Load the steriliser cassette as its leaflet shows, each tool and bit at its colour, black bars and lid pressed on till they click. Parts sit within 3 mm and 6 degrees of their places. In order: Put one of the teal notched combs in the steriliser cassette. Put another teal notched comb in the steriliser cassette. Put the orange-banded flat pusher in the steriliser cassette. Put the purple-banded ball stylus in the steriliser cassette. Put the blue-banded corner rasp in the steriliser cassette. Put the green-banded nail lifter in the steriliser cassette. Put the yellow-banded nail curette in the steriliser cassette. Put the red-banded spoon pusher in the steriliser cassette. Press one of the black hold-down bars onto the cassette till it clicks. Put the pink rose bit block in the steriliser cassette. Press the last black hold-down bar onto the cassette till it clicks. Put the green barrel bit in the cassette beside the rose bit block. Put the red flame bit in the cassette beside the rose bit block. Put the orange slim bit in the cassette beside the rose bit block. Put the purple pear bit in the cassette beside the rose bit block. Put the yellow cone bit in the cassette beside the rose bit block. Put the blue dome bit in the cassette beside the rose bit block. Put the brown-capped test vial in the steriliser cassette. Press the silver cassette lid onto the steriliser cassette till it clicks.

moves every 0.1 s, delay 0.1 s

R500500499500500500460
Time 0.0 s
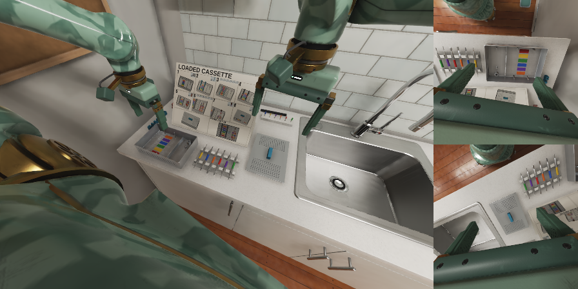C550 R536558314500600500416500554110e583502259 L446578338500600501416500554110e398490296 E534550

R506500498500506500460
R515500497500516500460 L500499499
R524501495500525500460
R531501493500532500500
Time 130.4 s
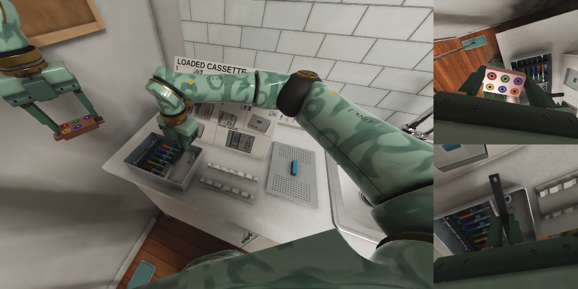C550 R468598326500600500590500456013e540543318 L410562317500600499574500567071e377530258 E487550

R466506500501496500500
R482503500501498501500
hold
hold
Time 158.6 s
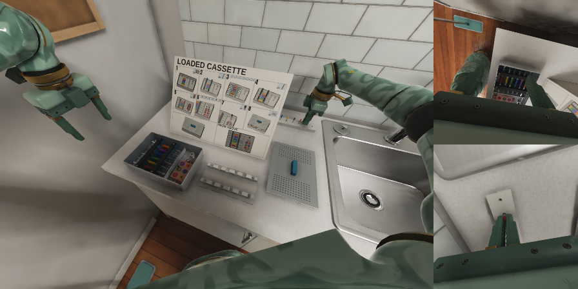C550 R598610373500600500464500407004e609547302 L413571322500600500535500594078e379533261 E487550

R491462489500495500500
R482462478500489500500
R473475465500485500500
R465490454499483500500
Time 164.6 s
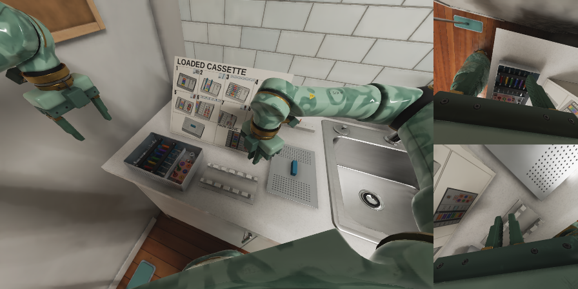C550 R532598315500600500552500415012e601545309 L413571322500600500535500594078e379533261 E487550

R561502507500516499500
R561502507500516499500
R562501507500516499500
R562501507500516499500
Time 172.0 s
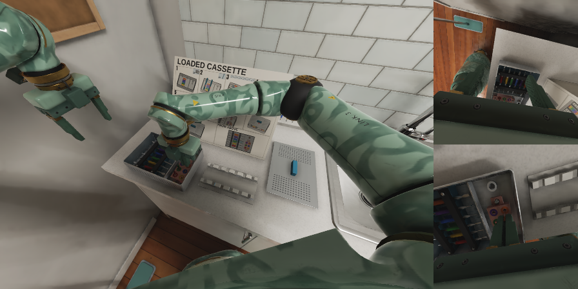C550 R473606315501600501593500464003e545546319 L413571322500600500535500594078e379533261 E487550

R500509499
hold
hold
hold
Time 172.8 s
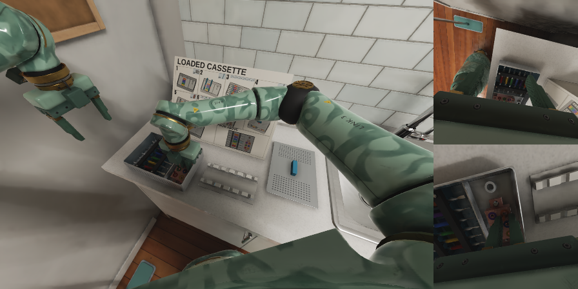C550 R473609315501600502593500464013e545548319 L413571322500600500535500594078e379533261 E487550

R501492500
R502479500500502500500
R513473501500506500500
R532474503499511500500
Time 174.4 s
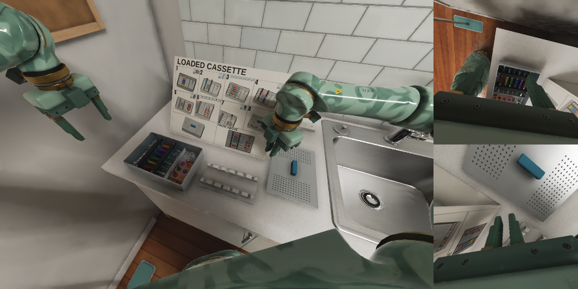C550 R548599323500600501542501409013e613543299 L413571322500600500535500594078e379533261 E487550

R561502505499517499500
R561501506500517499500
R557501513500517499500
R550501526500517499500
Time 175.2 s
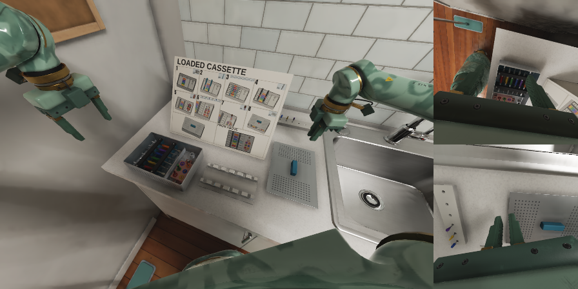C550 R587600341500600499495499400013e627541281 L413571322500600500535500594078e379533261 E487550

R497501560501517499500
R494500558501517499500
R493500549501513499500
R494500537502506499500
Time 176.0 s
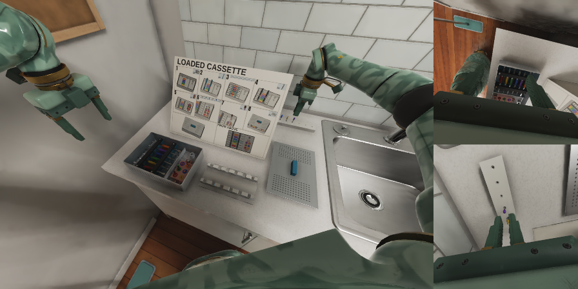C550 R585600378500600500464500407013e603543308 L413571322500600500535500594078e379533261 E487550

hold
hold
R499509500
R499517500
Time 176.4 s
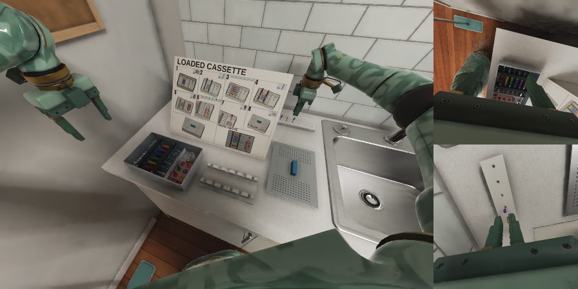C550 R585600378500600500464500407013e603543308 L413571322500600500535500594078e379533261 E487550

R499518500
R500515500
R500512499
R500508499
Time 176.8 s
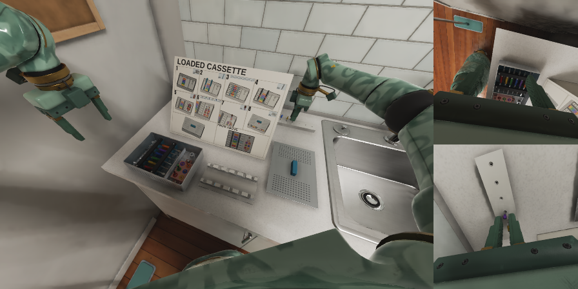C550 R585608378500600500464500407013e602546308 L413571322500600500535500594078e379533261 E487550

R500505499
hold
hold
R500499499500500500487
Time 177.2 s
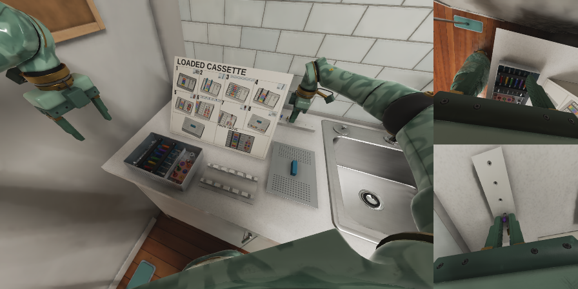C550 R585610378500600500464500407013e601547308 L413571322500600500535500594078e379533261 E487550

hold
hold
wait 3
R500485500
R500470498500499500500
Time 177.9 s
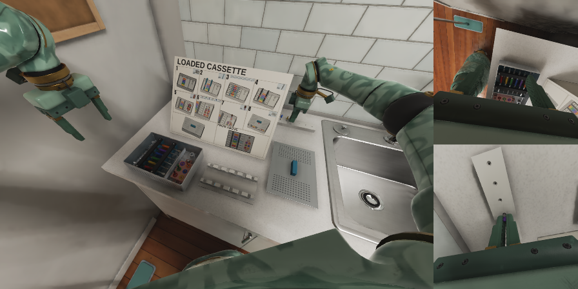C550 R585610378500600500464500407005e602547308 L413571322500600500535500594078e379533261 E487550

R501462486500494500500
R502462471499489500500
R504473454499485500500
R504488442499483500500
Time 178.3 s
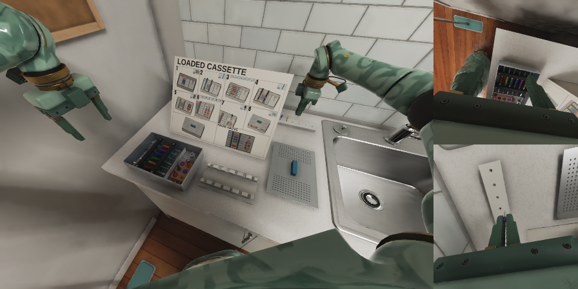C550 R585595372500600501472501404005e609540303 L413571322500600500535500594078e379533261 E487550

R504498436499483501500
R502500436498483501500
R491501439498482501500
R476501445499482500500
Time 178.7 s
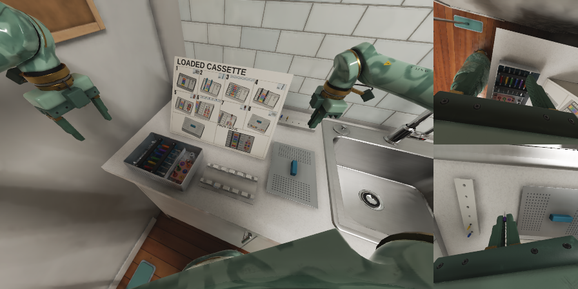C550 R587593347500600501497501400005e625539284 L412571322500600500535500594078e379533261 E487550

R459501458499483500500
R447502471498483500500
R440503481498482501500e480501533
R437502488499482501500e474500540
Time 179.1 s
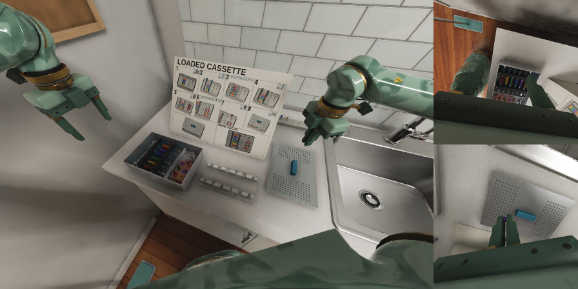C550 R571593328501600501524500403005e627539282 L413571322500600500535500594078e379533261 E487550

R436501492500482501500
R435502494500482501500
R435502495500482501500
R435502495500483501500
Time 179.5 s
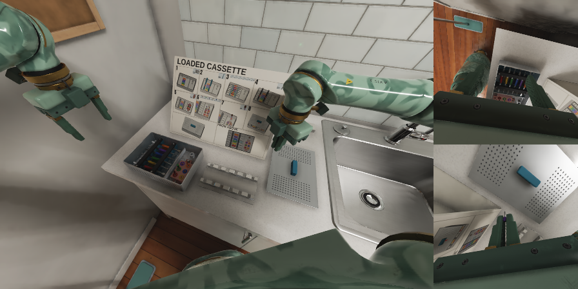C550 R544594324501600500549500413005e613540300 L413571322500600500535500594078e379533261 E487550

R435502495500483501500
R435502495500482501500
R436502495500482501500
R436502495500483501500
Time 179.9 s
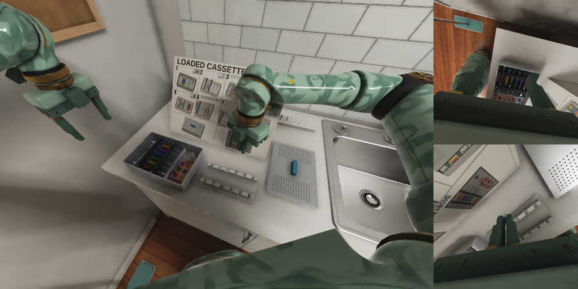C550 R517595321501600500570499428005e589541315 L413571322500600500535500594078e379533261 E487550

R435502495500483501500
R435501494500482501500
R437501494500482501500
R441501495501484501500
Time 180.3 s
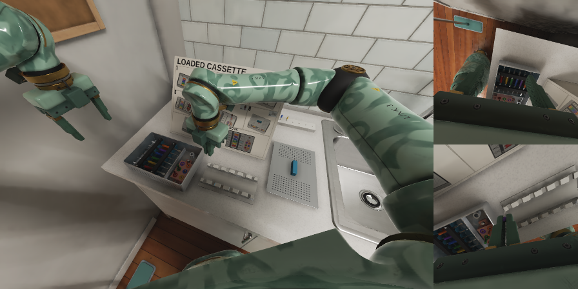C550 R489596319501600499586498449005e561541321 L413571322500600500535500594078e379533261 E487550

R452501496501490501500
R466501497500496502500
R482501498
R494500499500499501500
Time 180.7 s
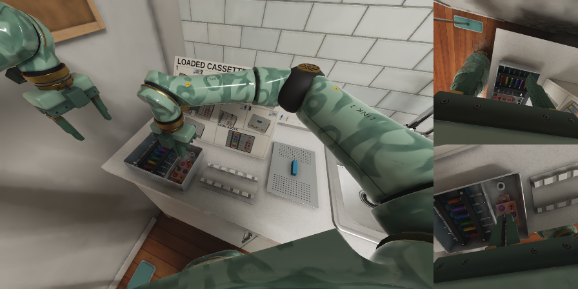C550 R469596318501600500593499463005e541540319 L413571322500600500535500594078e379533261 E487550

hold
hold
R500507498
R501514498501500499500
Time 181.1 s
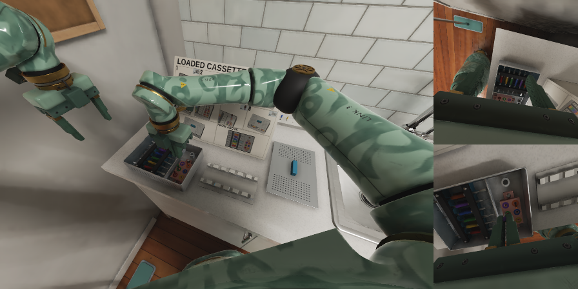C550 R467596317500600500593500464005e540540319 L413571322500600500535500594078e379533261 E487550

R501518498
R500519499501499500500
R500517499
R501513499
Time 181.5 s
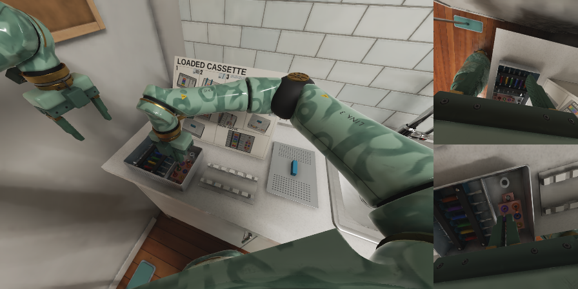C550 R468604317501600501593499464005e539544318 L413571322500600500535500594078e379533261 E487550

R501510499
R500508499
hold
R500501499
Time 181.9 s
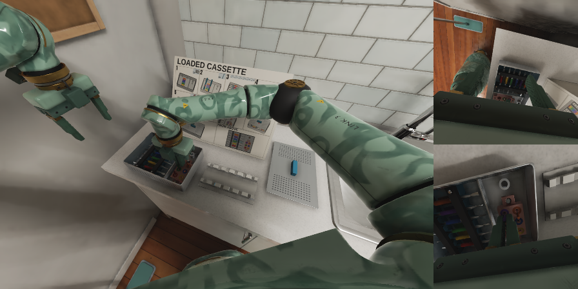C550 R468608317501600501594500465005e539547318 L413571322500600500535500594078e379533261 E487550

hold
hold
R500499499500500500510
R500499499500500500508
R501497500
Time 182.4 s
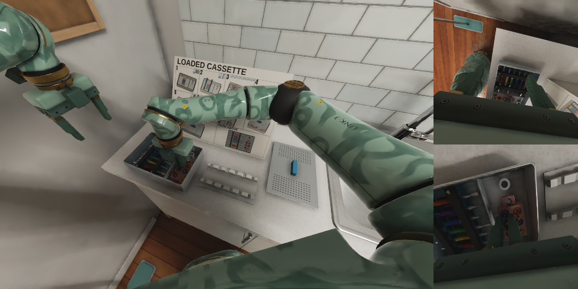C550 R468609317501600501594500465015e539547318 L413571322500600500535500594078e379533261 E487550

R502485500
R506473501500501500500
R523469503500508500500
R543472505499514500500
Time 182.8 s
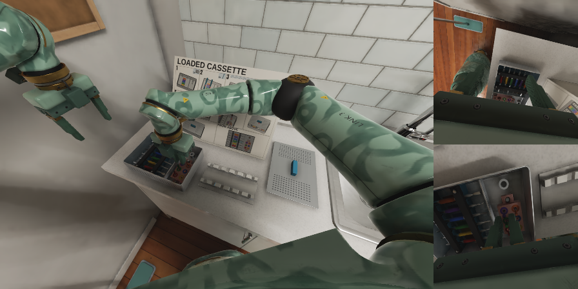C550 R469603317501600501593500464013e541543319 L413571322500600500535500594078e379533261 E487550

R557480508499517500500
R562487509500518500500
R563491508500519499500
R563491508499519499500
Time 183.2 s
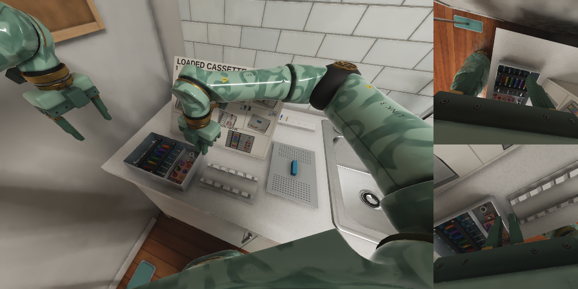C550 R491594320500600501582501443013e563539321 L413571322500600500535500594078e379533261 E487550

R564491508499519499500
R564491508500518499500
R564491509500518499500
R564491509499519499500
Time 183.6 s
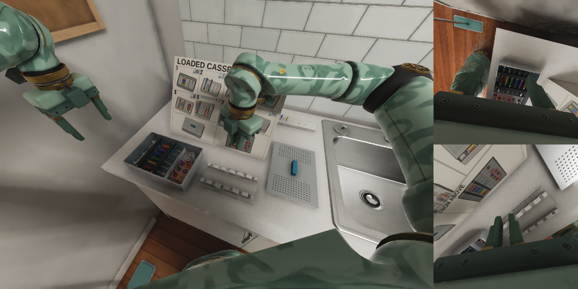C550 R518590324500600501563500423013e590538315 L413571322500600500535500594078e379533261 E487550

R564491508499519499500
R564492508500518499500
R564492510500518499500
R563493513500519499500
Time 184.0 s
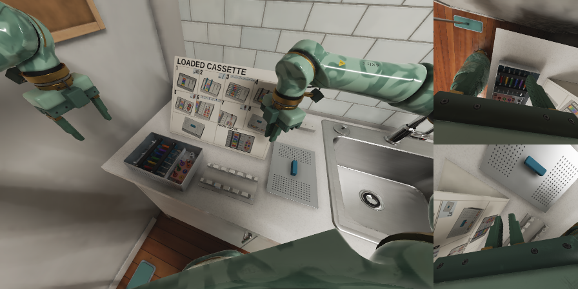C550 R545586329500600500540500408013e612536300 L413571322500600500535500594078e379533261 E487550

R560498521500519499500
R556504530500518499500
R548510540500518499500
R538515549500518499500
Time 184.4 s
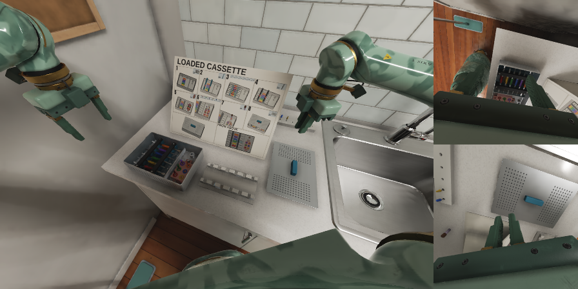C550 R568585336500600500516500401013e623537288 L413571322500600500535500594078e379533261 E487550

R528519554500519499500
R519522556500519499500
R509523558501518499500e466506534
R499521555502517499500
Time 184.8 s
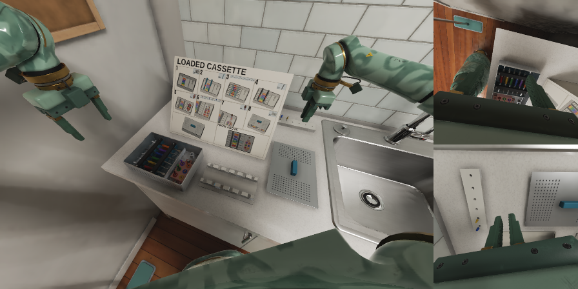C550 R583593361500600498485498401013e616539297 L413571322500600500535500594078e379533261 E487550

R489515542502513499500
R483511527501509499500
R488505513
R495501504
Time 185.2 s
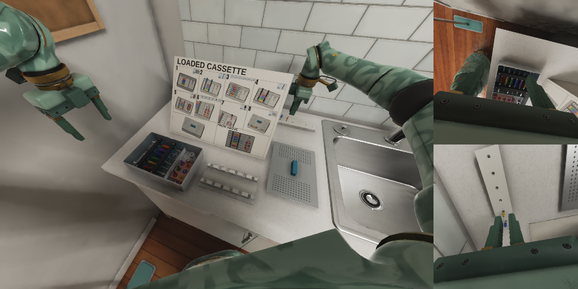C550 R580600379500600499465499406013e599542310 L413571322500600500535500594078e379533261 E487550

hold
R500500500501500500500
hold
R500501499
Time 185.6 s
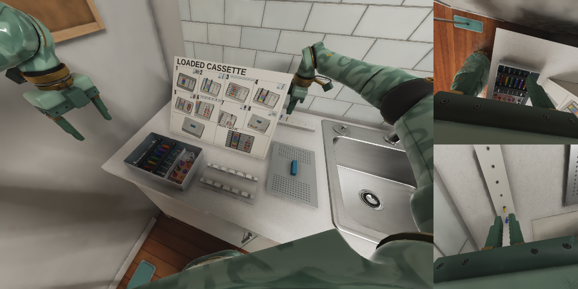C550 R578600380500600500465500406013e598542311 L413571322500600500535500594078e379533261 E487550

R501509500
R501516500500501500500
R500518500
R500516500
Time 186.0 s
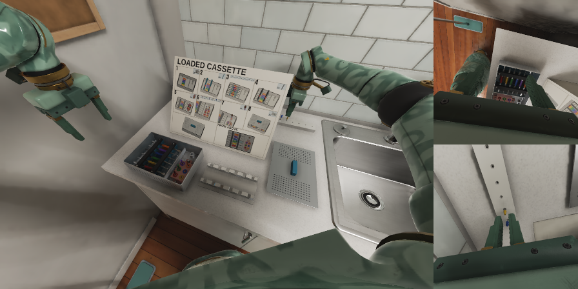C550 R578604381500600500464500407013e597544311 L413571322500600500535500594078e379533261 E487550

R500512500
R500508499
R500504499
hold
